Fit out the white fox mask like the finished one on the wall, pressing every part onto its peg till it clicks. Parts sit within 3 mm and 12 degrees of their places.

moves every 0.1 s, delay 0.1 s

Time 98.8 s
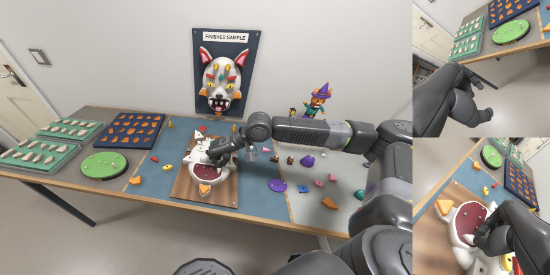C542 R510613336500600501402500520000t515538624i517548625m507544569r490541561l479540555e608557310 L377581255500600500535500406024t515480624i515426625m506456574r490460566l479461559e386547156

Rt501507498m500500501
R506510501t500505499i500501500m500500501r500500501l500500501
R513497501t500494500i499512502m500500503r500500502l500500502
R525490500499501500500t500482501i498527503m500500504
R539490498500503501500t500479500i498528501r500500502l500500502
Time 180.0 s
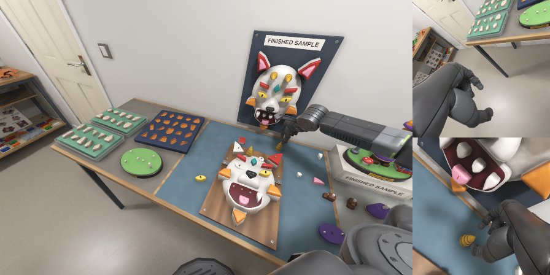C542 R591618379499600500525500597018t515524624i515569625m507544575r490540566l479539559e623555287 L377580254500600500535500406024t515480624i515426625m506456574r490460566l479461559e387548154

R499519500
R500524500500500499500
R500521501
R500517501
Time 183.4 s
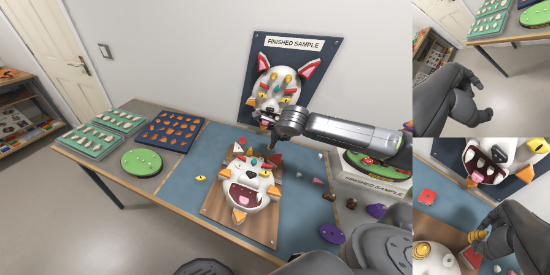C542 R568608359500600501551499586009t515530624i515563625m507545563r490542556l478542551e620556292 L377580254500600500535500406024t515480624i515426625m506456574r490460566l479461559e387548154

R479492484499503500500
R489496492
hold
hold
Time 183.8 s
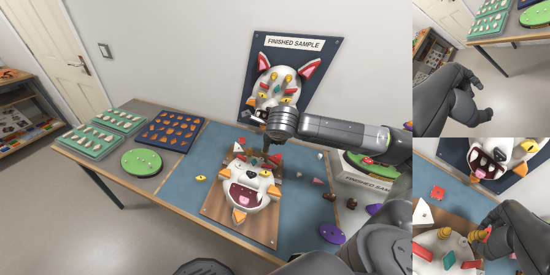C542 R559605351500600501556499583009t515530624i515563625m507545563r490542556l478542551e617556298 L377580254500600500535500406024t515480624i515426625m506456574r490460566l479461559e387548154

hold
hold
R499510501500500499500
R499520501500500497500
R499523501
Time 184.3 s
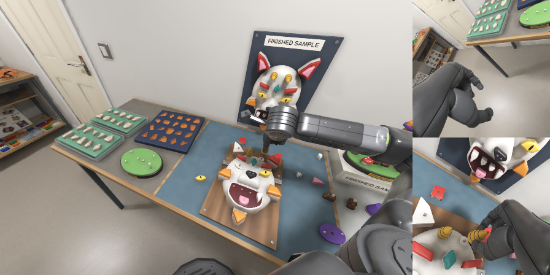C542 R559606351500600500556499583009t515530624i515563625m507545563r490542556l478542551e617556298 L377580254500600500535500406024t515480624i515426625m506456574r490460566l479461559e387548154

R500517501
R500511501
R500508501
R500506501
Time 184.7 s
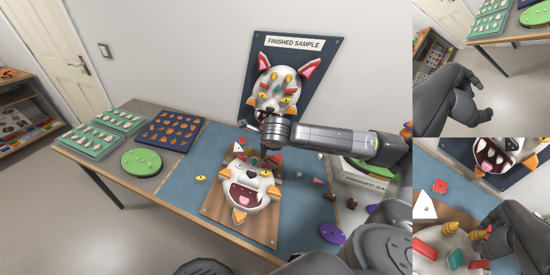C542 R559613351503600500556498583009t515530624i515563625m507545563r490542556l478542551e616558299 L377580254500600500535500406024t515480624i515426625m506456574r490460566l479461559e387548154

R500505501
R500504501
R500505501
hold
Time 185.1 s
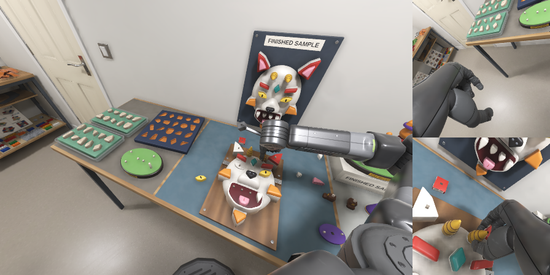C542 R559615351503600500556498583009t515530624i515563625m507545563r490542556l478542551e616559299 L377580254500600500535500406024t515480624i515426625m506456574r490460566l479461559e387548154

hold
R499505501t502520493i504480492r500501500
R499509501t503531487i506470486
R500513500t504533485i506468484
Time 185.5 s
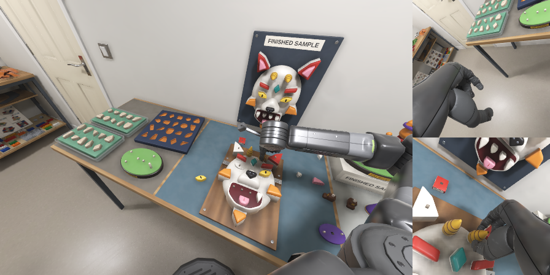C542 R559616352503600501556498583009t515530624i515562625m507545563r490542556l478542551e616559299 L377580254500600500535500406024t515480624i515426625m506456574r490460566l479461559e387548154

R500516500t505533485
hold
R501515501t505533486
R501515501
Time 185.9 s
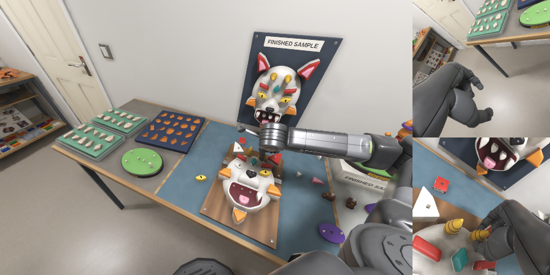C542 R559617353503600502556497582008t514531623i516562625m507545563r490543556l478542551e616560301 L377580254500600500535500406024t515480624i515426625m506456574r490460566l479461559e387548156

hold
hold
R501506500t505529489i505472488
R501499500t504521494i504480493
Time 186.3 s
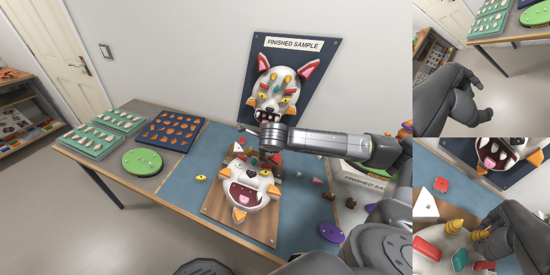C542 R559617353502600502556497583008t513530623i516562625m507545563r490543556l478542551e616560301 L377580255500600500535500406024t515480624i515426625m506456574r490460566l479461559e387548156

R501498500t501507498i501493498
Rt499500500i499500500
R499499500t499499500i499502500
Ri499502500
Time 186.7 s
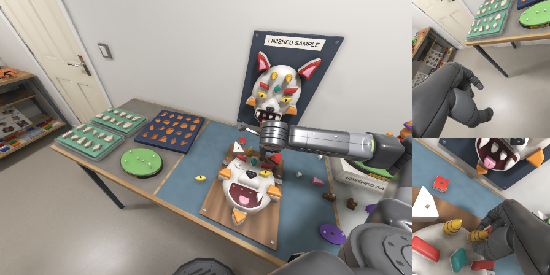C542 R559616351503600500556498583010t513529624i516563625m507545563r490543556l478542551e616559299 L377580254500600500535500406024t515480624i515426625m506456574r490460566l479461559e387548154

Rt500498499i500502499
Rt500495500i499505500m500500502r500499501l500499501
Rt501495500i500506500m500499506r500498504l500500503
Ri500504501r500499503l500499504
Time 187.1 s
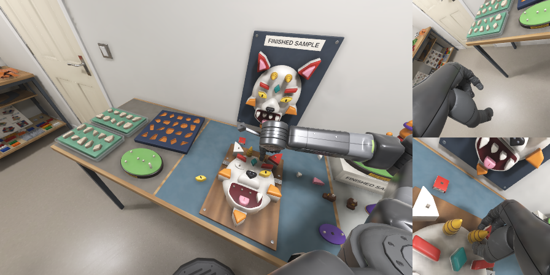C542 R559616351503600500556498583014t513526623i515566625m507545563r490543556l478542551e616559299 L377580254500600500535500406024t515480624i515426625m506456574r490460566l479461559e387548154

Rt502498500i500502500m499500506r500499507
Rm499500506l501497504
Rl501498503
Rt500500501m500500502r500500502l501499503
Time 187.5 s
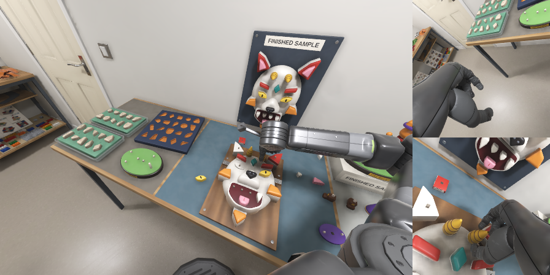C542 R559616351503600500556498583020t515523624i515571625m506544571r490541563l478540556e616559299 L377580254500600500535500406024t515480624i515426625m506456574r490460566l479461559e387548154

Rm500500501r500500502
Rm500500501l500500502
hold
R500493501
R500480501499500501500
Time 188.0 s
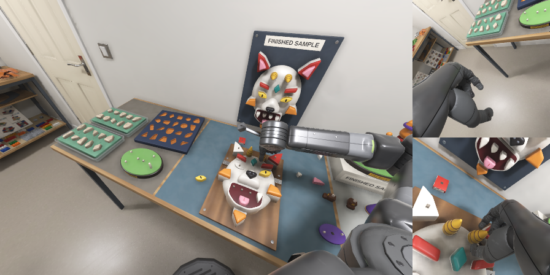C542 R559616351503600500556498583020t515523625i515571625m506543574r490540566l478539560e616559299 L377580254500600500535500406024t515480624i515426625m506456574r490460566l479461559e387548154

R508473503498500500500t500497499i499502500
R521476507498499499500
R538487511497499497500t500498500i500502500
R553497514496498495500
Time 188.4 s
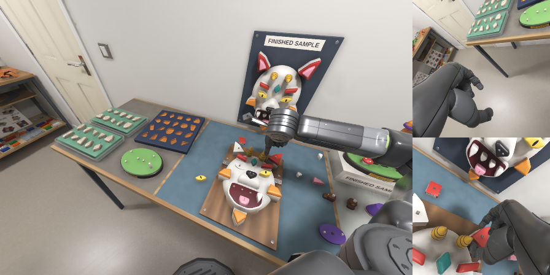C542 R564607353503600498555500583023t515520624i515573625m506544574r490540566l478539560e618557296 L377580254500600500535500406024t515480624i515426625m506456574r490460566l479461559e387548154

R564504516495498492500
R568506518495497491500
R568507518494497491500
R568506518495497491500
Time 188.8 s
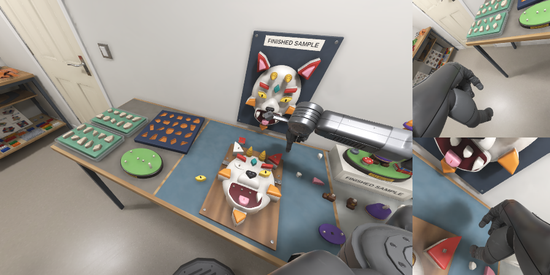C542 R589608359513599492553500585023t515520625i515573625m506544574r490540566l478539560e624554285 L377580254500600500535500406024t515480624i515426625m506456574r490460566l479461559e387548154

R567508517495497491500
R566511515495497491500
R562516512495497491500
R555519508497497492500
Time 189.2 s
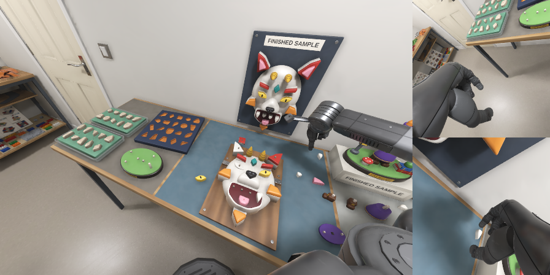C542 R617612364525596485549501587023t515520625i515573625m506544574r490540566l478539560e626552280 L377580254500600500535500406024t515480624i515426625m506456574r490460566l479461559e387548154

R546521505498497494500
R538522502499499496500
R525516501499499497500
R512508500
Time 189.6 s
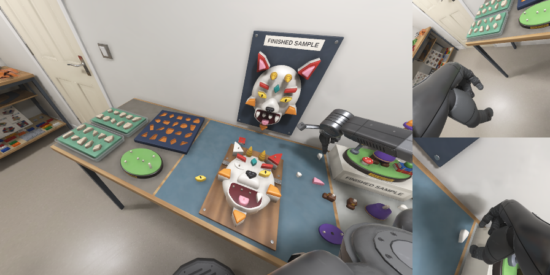C542 R635620366532593482547500588023t515520625i515573625m506544574r490540566l478539560e626552279 L377580254500600500535500406024t515480624i515426625m506456574r490460566l479461559e386548154

R502501501
hold
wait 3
R498499501
hold
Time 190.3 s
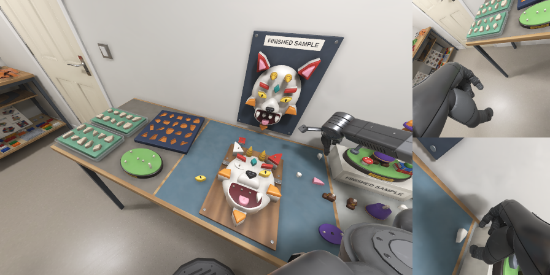C542 R637621366533593482546500589023t515520625i515573625m506544574r490540566l478539560e626552279 L377580254500600500535500406024t515480624i515426625m506456574r490460566l479461559e386548154

R498499501
hold
hold
R498509500500499500500
R498519500
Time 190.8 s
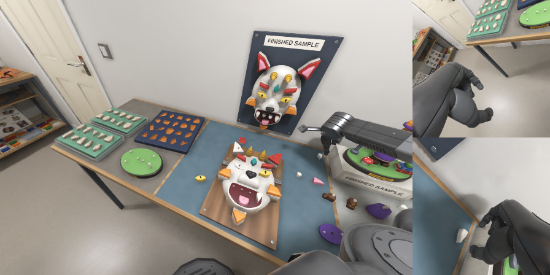C542 R636621366533593482546500589023t515520625i515573625m506544574r490540566l478539560e626552279 L377580254500600500535500406024t515480624i515426625m506456574r490460566l479461559e386548154

R499524500500499500500
R500521501
R499516501
R499511500
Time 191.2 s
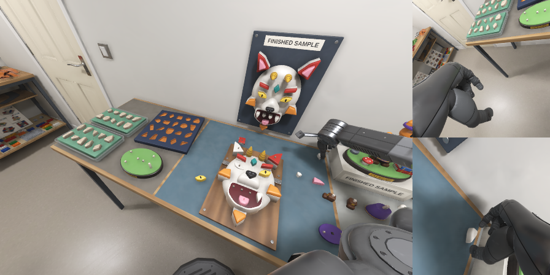C542 R636629366534593483545500589023t515520625i515573625m506544574r490540566l478539560e625553281 L377580254500600500535500406024t515480624i515426625m506456574r490460566l479461559e386548154

R499506500
hold
hold
Rt501504500i500498500
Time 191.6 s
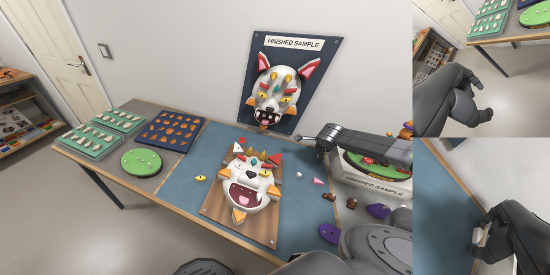C542 R636632366533593483545500589023t515520625i515573625m506544574r490540566l478539560e625554282 L377580254500600500535500406024t515480624i515426625m506456574r490460566l479461559e386548154

Rt501506500i500492500
Rt500506500i500491500
Rt500505500i500496500
Rt500502500
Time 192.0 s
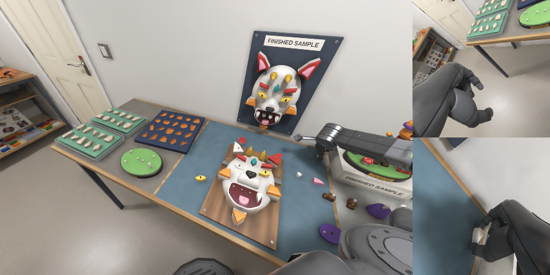C542 R636632366533593483545500589016t515525625i515568626m506544574r490540566l478539560e625554282 L377580254500600500535500406024t515480624i515426625m506456574r490460566l479461559e386548154

Rt501506498i501495498m500500499r500500499l501500499
Rt501509498i501491498m500500497r500500497l501500497
hold
Rm500500497r500500497l501501497
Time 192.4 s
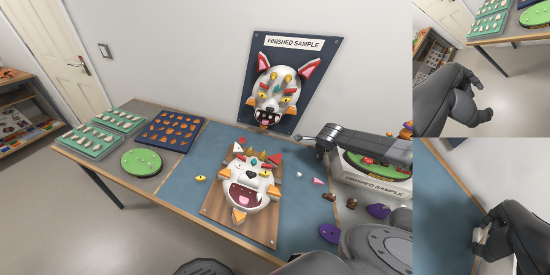C542 R636632366533593483545500589015t515526624i516567625m506544572r490540564l479539558e625554282 L377580254500600500535500406024t515480624i515426625m506456574r490460566l479461559e386548154

Rm500500497r500500497l501501497
Rm500500497
Rm500500497r500500497l500500498
R499492501m500500497r500500497l500500498
R497480501
R492467501500499500500m500500497r500501497l500501498
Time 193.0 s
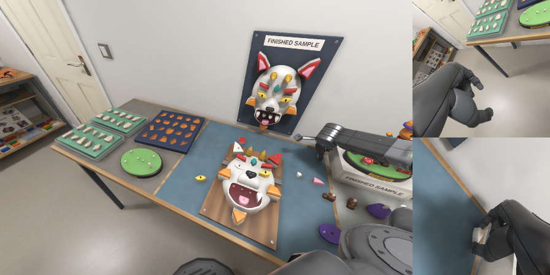C542 R636632366533593483545500589015t515526624i515567625m506544567r490540560l479540554e625554282 L377580254500600500535500406024t515480624i515426625m506456574r490460566l479461559e386548154

R484459501500498500500
R474453501500496500500
R465449500500495500500m500501498r500501499l500501499
R455454496499494500500
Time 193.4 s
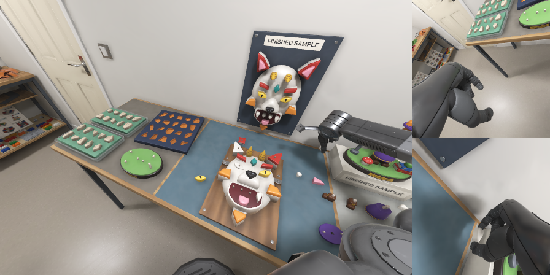C542 R631617366534593484543500590015t515526624i515567625m506544565r490541557l479541552e626551278 L377580254500600500535500406024t515480624i515426625m506456574r490460566l479461559e386548154

R445463492499493500500
R437477488499492500500r499501499
R433489486500491500500
R430497484500491500500
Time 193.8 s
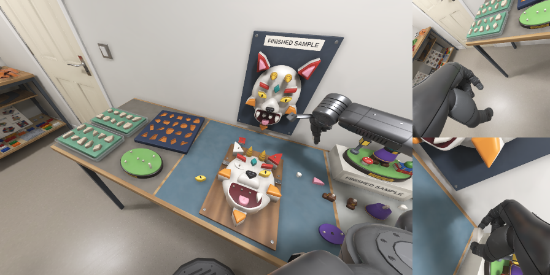C542 R611602363535593487534500594015t515526624i515567625m506545563r490542556l478542551e626551279 L377580254500600500535500406024t515480624i515426625m506456574r490460566l479461559e387548154

R431500483499492500500
R431500483499492501500
R432501483499492501500
R431501483499492500500e477512540
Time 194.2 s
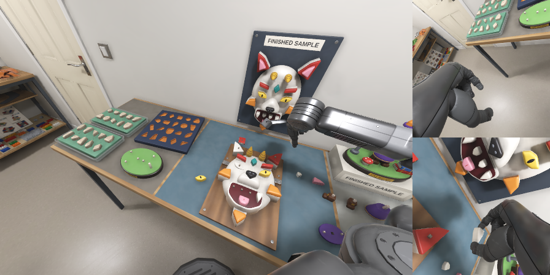C542 R584601356537593492523499597015t515526624i515567625m506545563r490543556l478542551e623555288 L377580254500600500535500406024t515480624i515426625m506456574r490460566l479461559e387548155

R431500483499492500500
R431499484500492500500
R432500483500492500500
R431500483499492500500e449509548
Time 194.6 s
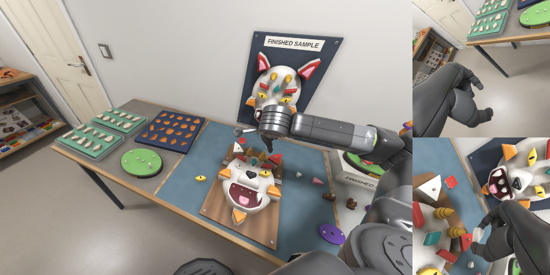C542 R557601349537593496512500599015t515526624i515567625m506545563r490543556l478542551e612560304 L377580254500600500535500406024t515480624i515426625m506456574r490460566l479461559e387548154

R432500483499492501500e445490545
R432500483499492500500e441476542
R433499483500492500500e436473536
R432500483500492500500e433472531
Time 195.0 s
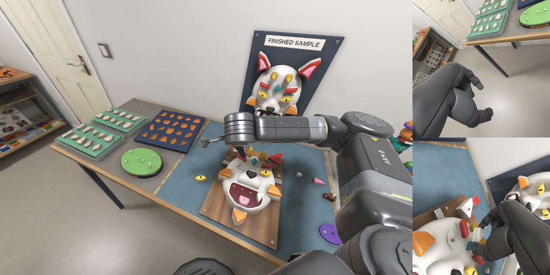C542 R530601342538593500501500600015t515526624i515567625m506545563r490543556l478542551e590558322 L377580254500600500535500406024t515480624i515426625m506456574r490460566l479461559e387548154

R433501483499492501500e429467522
R432500483499491501500e427459514
R433498483500491501500e426456505
R433500482500492500500e427470500
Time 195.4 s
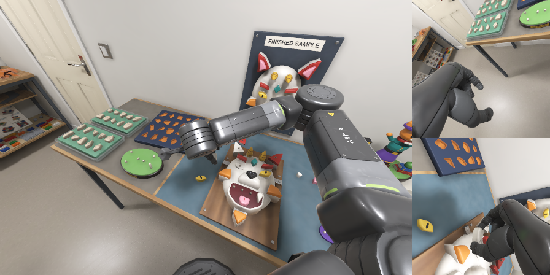C542 R503601335537593504489500599015t515526624i515567625m506545563r490543556l478542551e562545332 L377580254500600500535500406024t515480624i515426625m506456574r490460566l479461559e387548154

R433499482500492501500e432487495
R434501482499492501500e437500492
R435499483500492501500e440502488
R438500484500493501500e444504485
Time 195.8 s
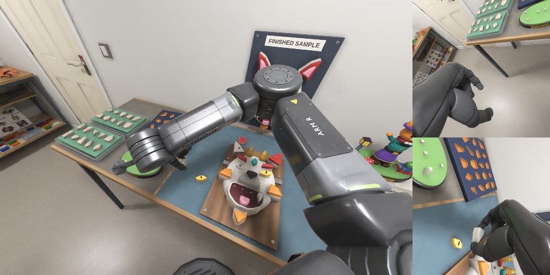C542 R476601328537593508478500598015t515526624i515567625m506545563r490543556l478542551e535537330 L377580254500600500535500406024t515480624i515426625m506456574r490460566l479461559e388548154

R444502485500494501500e449508483
R454507488500496501500e459521486
R465514491e468528489
R479514495500499500500e480526493
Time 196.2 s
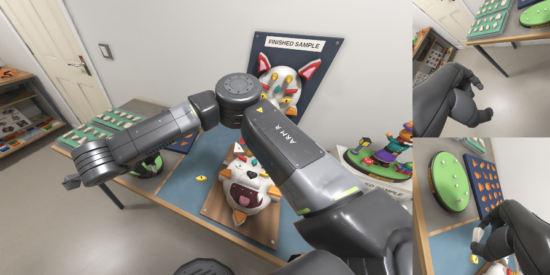C542 R453602322536593511471500596015t515526624i515567625m506545563r490543556l478542551e515541324 L377581254500600500535500406024t515480624i515426625m506456574r490460566l479461559e388548155

R491508499e490514496
Re498503499
R501499501500500501500
hold
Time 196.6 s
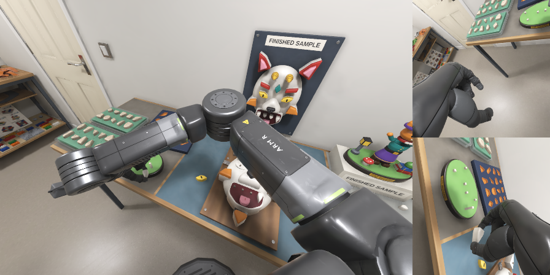C542 R447606320536592511470500595015t515526624i515567625m506545563r490543556l478542551e510548322 L378580254500600500535500406024t515480624i515426625m506456574r490460566l479461559e388548154

R501499500
hold
B500500497
B499501490
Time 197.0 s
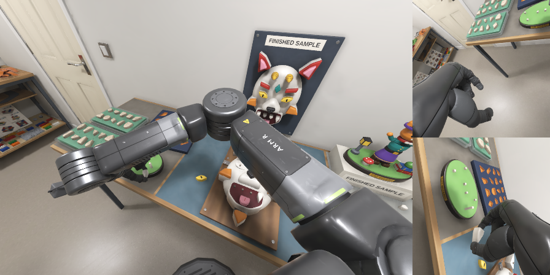C542 R447605320536593511470500595015t515526624i515567625m506545563r490543556l478542551e510547322 L378580254500600500535500406024t515480624i515426625m506456574r490460566l479461559e388548154

B497501478
B496502466
B494502455
B493503445
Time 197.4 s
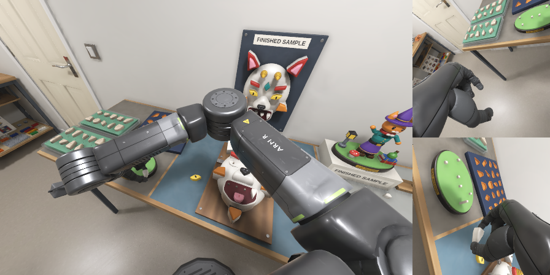C542 R447605320536593511470500595015t515526624i515567625m506545563r490543556l478542551e508547323 L378580254500600500535500406024t515480624i515426625m506456574r490460566l479461559e389548153

B492503435
B492504429
B491504423
B491504419
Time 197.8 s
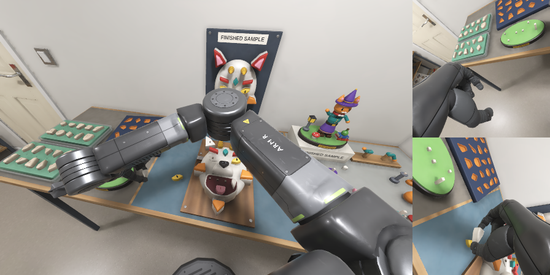C542 R447605320536593511470500595015t515526624i515567625m506545563r490543556l478542551e507547323 L378580254500600500535500406024t515480624i515426625m506456574r490460566l479461559e390548152

B491504417
B490505417
B490505418
B491504422
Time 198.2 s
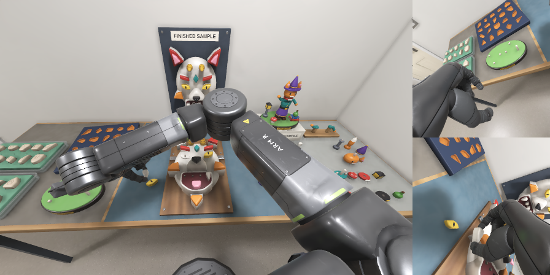C543 R447606320536593511470500595015t515526624i515567625m506545563r490543556l478542551e507547323 L378580254500600500535500406024t515480624i515426625m506456574r490460566l479461559e390548151

B492503427
B492503434
B493503443
B494503453
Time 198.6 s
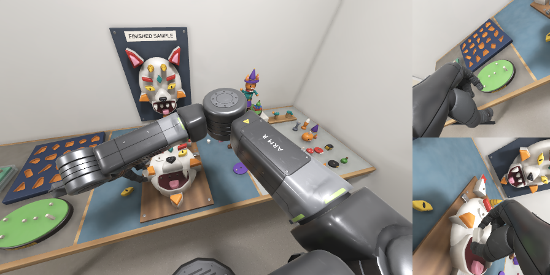C542 R447606320536593511470500595015t515526624i515567625m506545563r490543556l478542551e508547323 L378580254500600500535500406024t515480624i515426625m506456574r490460566l479461559e389548152

B496502463
B497501474
B498500486
hold
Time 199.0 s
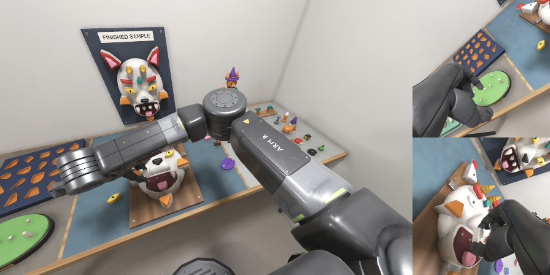C542 R447605320536593511470500595015t515526624i515567625m506545563r490543556l478542551e509547323 L378580254500600500535500406024t515480624i515426625m506456574r490460566l479461559e388548154

hold
hold
hold
hold
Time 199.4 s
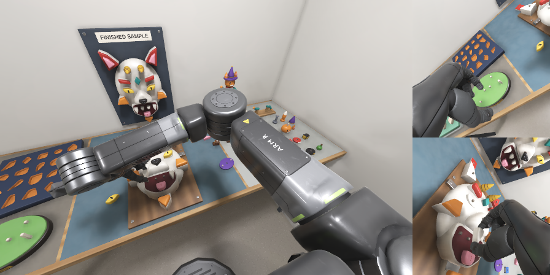C542 R447605320536593511470500595015t515526624i515567625m506545563r490543556l478542551e510547323 L378580254500600500535500406024t515480624i515426625m506456574r490460566l479461559e388548154

hold
R499498498500499500500
R498497496500498500500
hold
hold
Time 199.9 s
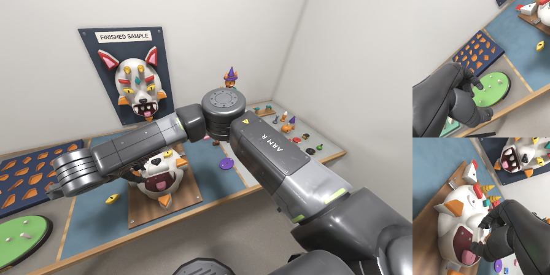C542 R447605319536593512468500595015t515526624i515567625m506545563r490543556l478542551e509547322 L378580254500600500535500406024t515480624i515426625m506456574r490460566l479461559e388548154

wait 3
R502499500
R503499500
hold
hold
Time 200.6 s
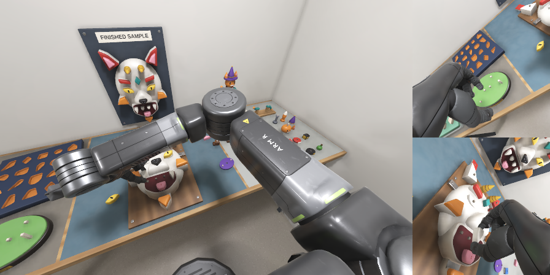C542 R447605319536593512468500595015t515526624i515567625m506545563r490543556l478542551e509547322 L378580254500600500535500406024t515480624i515426625m506456574r490460566l479461559e388548154

hold
R500510500
R500520500501499500500e496518499
R500523500e496523499
R500517500e498520499
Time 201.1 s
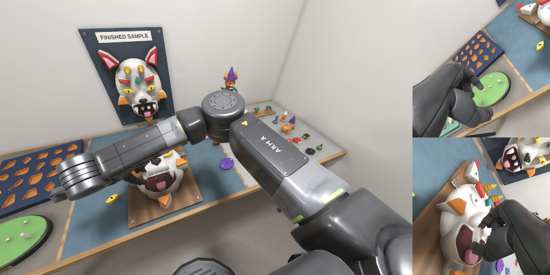C542 R447608319536593513468499595015t515526624i515567625m506545563r490543556l478542551e509550322 L378580254500600500535500406024t515480624i515426625m506456574r490460566l479461559e388548154

R501511501e499516499
R501507501e499513499
R501505501e499512499
R501504500e499511499
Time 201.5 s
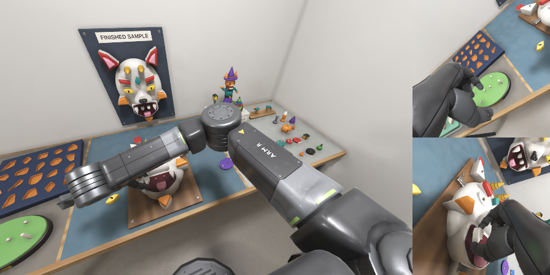C542 R447614319536592513467499595015t515526624i515567625m506545563r490543556l478542551e509557322 L378580254500600500535500406024t515480624i515426625m506456574r490460566l479461559e388548154

R501504500e500510499
R501505501e499506499
hold
hold
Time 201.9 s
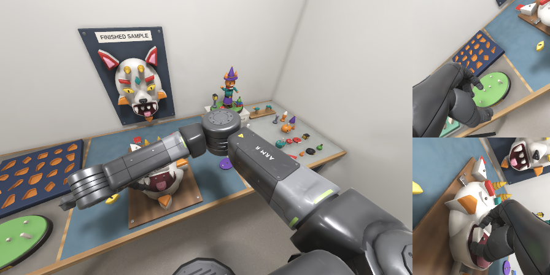C542 R447616319536593513467499595015t515526624i515567625m506545563r490543556l478542551e509560322 L378580254500600500535500406024t515480624i515426625m506456574r490460566l479461559e388548154

hold
hold
R501500500t501504499i500496499
R501499500t501500500i500500501
Rt500499500i500501500
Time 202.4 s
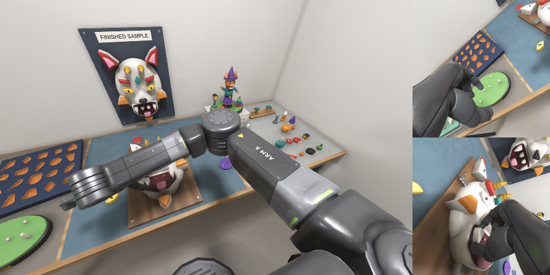C542 R447616319536593513467499595015t515526624i515568625m506545563r490543556l478542551e509560322 L378580254500600500535500406024t515480624i515426625m506456574r490460566l479461559e388548154

Rt500498500i501501500
Rt500498500i501502499
Rt500497500i500503500
Rt500496500i500504500
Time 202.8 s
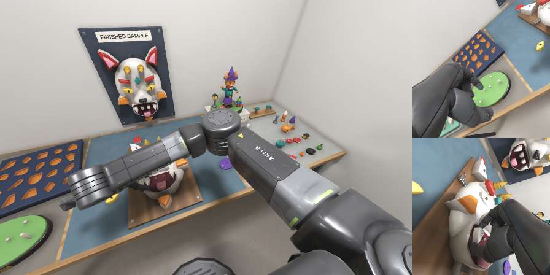C542 R447616319536593513467499595018t515524624i516570625m506545563r490543556l478542551e509560322 L378580254500600500535500406024t515480624i515426625m506456574r490460566l479461559e388548154

Ri500502500m500499505r500498503l500500502
R501499501i500501500m500500506r500498506l500499504
Rm500500506r500498506l501497504
R501495501m500500506r500500503l501498505
